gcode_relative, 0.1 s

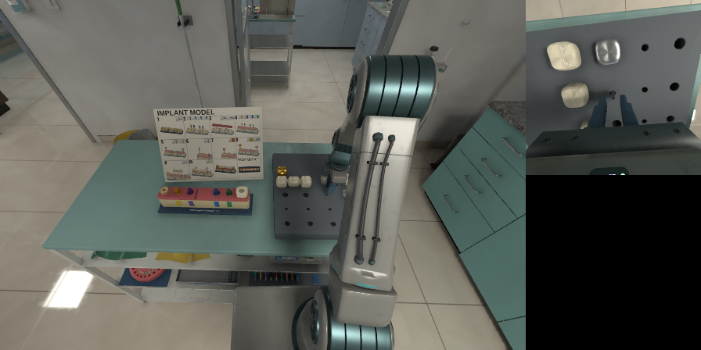R 510 -107 87, -1 0 -100, -100 4 1, 22. Base. Camera 2 149 736, 66 -1 -75, -2 -100 0

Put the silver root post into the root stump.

G91 G1 X0.0 Y0.0 Z-3.1
